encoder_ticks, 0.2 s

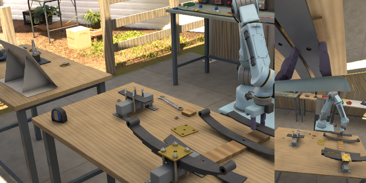R joints -18 23 28 123 -28 44 -38, 360 266 63, 0 1 -100, -100 10 0, 44. Torso joints 475. Camera 1645 1115 824, -57 -73 -37, -77 64 -7
1838,2305,2367,3449,1731,2547,1614,44,475

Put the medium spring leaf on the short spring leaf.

1846,2276,2378,3439,1736,2584,1591,34,475
